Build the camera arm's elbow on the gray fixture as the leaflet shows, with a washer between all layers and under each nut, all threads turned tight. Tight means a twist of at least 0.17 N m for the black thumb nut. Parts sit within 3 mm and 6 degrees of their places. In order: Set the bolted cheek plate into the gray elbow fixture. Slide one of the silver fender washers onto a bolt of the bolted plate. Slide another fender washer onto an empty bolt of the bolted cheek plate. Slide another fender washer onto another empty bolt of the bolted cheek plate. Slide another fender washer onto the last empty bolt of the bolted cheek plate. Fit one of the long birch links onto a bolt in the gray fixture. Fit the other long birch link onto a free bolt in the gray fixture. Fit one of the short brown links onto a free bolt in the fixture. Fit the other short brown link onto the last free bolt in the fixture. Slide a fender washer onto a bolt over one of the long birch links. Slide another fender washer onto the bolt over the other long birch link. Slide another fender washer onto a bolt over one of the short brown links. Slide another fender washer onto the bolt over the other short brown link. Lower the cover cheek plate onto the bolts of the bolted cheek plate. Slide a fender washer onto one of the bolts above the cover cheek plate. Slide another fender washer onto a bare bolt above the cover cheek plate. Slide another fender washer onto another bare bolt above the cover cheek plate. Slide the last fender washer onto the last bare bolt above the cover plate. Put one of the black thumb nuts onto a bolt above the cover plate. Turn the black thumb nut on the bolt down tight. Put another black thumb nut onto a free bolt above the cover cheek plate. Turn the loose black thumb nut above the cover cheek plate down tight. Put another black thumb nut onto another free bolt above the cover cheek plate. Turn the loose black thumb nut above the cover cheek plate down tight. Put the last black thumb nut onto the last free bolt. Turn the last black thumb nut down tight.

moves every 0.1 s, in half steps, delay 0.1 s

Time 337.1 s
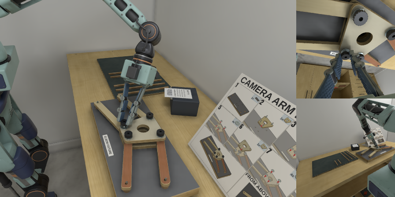C533 R487609388475586457586500449023e434509456

R502504496502538500500
R502504496500540500500
R502504496500540500500
R502504496500538500500
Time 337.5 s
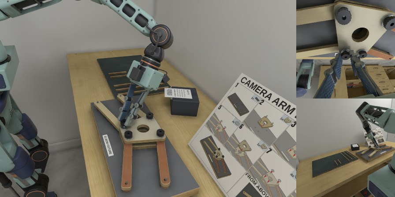C533 R487609388463586466568500427023e439517449

R500504496500536498500
R500504496500524498500
hold
hold
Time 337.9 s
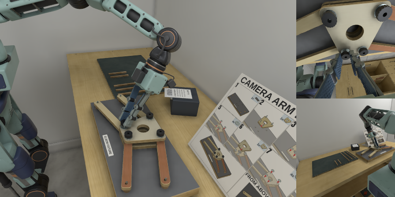C533 R488609387457587475551500414023e442522441

hold
R500504502500500500510
R500504502500500500507
hold
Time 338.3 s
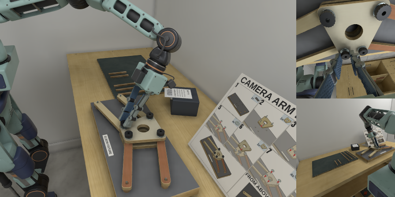C533 R488609387457587475551500414027e442522441

hold
R500498498502498500500
R498498498507494490500
R496500498513490483500
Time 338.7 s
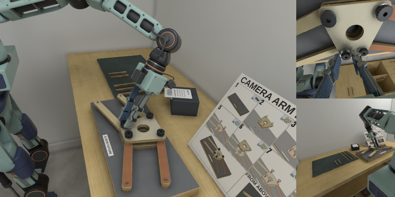C533 R488610387458587475552501415030e442522441

R494500500517488479500
R496500498517486477500
R496500498517486477500
R496500498517486479500
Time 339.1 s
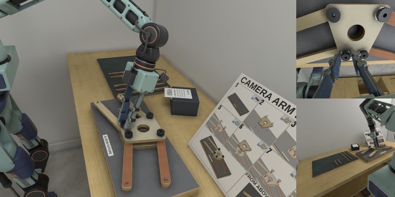C533 R487610387475595483560501420030e437509442

R496500496517486479500
R496500498517486477500
R496498498517488477500
R496498498517482481500
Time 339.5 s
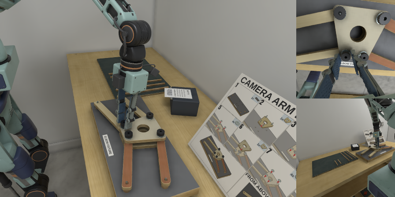C533 R486610386493600494568501427030e431498437

R498500498513450489500
R500500500504414496500
R500500502500398500500
R500500500500396500500
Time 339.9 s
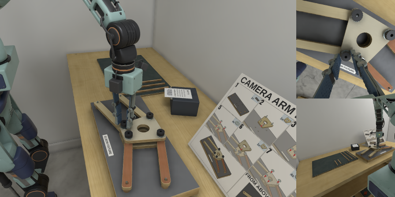C533 R485610386500600500594500465030e426491429

R500500498502396500500
R500500500502396500500
R500500500500396500500
R500500500500396500500
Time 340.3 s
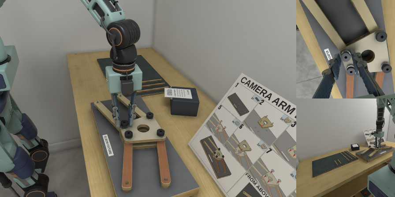C533 R485610386500600500591500541030e424489422

R500500500500396500500
R500500500502396498500
R500500500502396500500
R500498500500396500500
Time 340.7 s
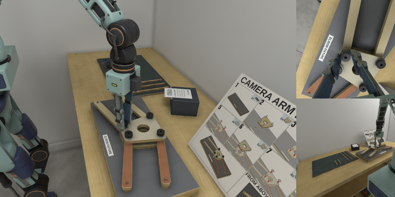C533 R485610386500600500536500593030e422487415

R500500500500396500500
R500500500500396500500
R500500500502396500500
R500500500502398498500
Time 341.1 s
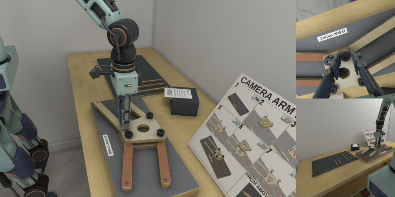C533 R485610386500600500459500591030e419487409

R500500500500398498500
R500500500500398500500
R500500500500396500500
R500500500500396500500
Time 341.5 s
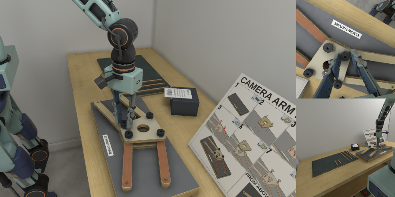C533 R485610386500600500407500537030e417488402

R498500500500396500500
R500500500502396500500
R500500500502398500500
R500500500500412498485
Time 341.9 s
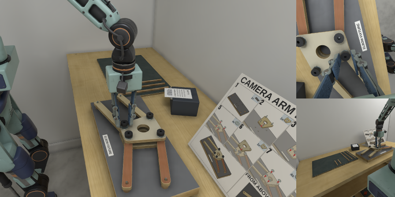C533 R485610386500600500408500460030e415489395

R500500500500486498500
R500500502500566500500
R500500500500604502500
R500502500500610502500
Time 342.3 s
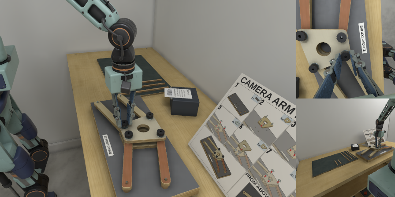C533 R485610386500600500406500467024e414489394

R498502500500612500500
R498502500500612502500
R498502500500612502500
R500502500500610502500
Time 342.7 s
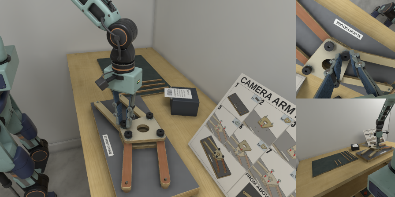C533 R485610386501600500412500548024e416487401

R500502500500612502500
R500502500500610502500
R498502500500612502500
R498502500500602502500
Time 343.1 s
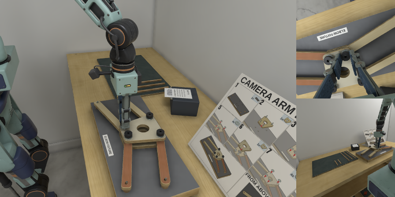C533 R486610386501600500477500597024e419487409

R498502500500566502500
hold
hold
hold
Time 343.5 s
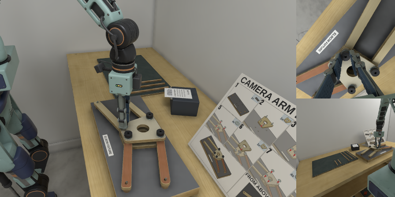C533 R486610386501600500516500599024e421487413

R498502502500546502500
R498502502500592502500
R498502502500610502500
R498502502500612502500
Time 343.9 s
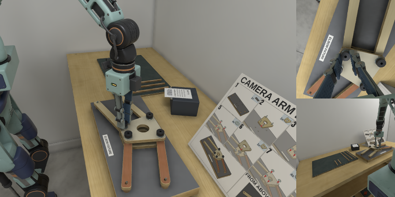C533 R486610386500600500557500582024e422487416

R498502502500610502500
R498502502500610500500
R500502502500612500500
R500502502500614502500
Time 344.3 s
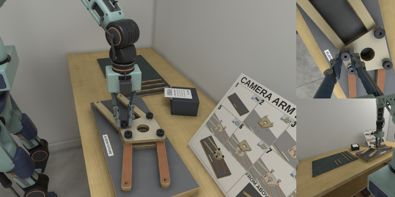C533 R485610386501600500599499513024e424489423

R500502502500612502500
R500502502500612500500
R500502502500610502500
R500502502500602502500
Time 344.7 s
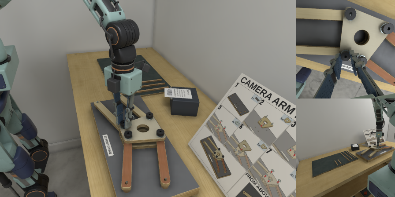C533 R485610386501600500576500435024e427491431

R500502502500564500500
R500502502500524500500
hold
hold
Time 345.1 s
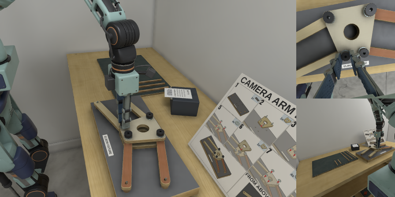C533 R485610386500600500545500411024e429494435

R500502502500454500510
R500502502500408500506
R500502502502390500500
R502500498500388500500
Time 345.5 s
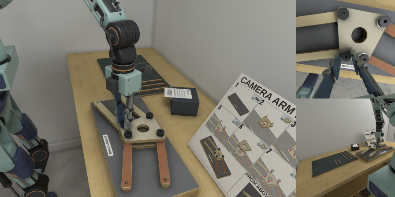C533 R485610386500600500578500438030e428492432

R502498496500388500500
R500498498500390500500
R500500500502392500500
R500500500502390500500
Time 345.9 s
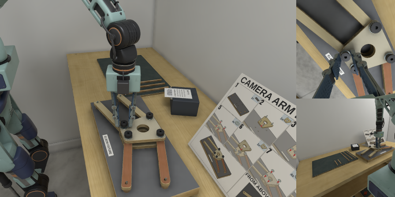C533 R485610386500600500599500516030e425490425

R500498500500390498500
R500500500500390498500
R500500500500390500500
R502500498502390500500
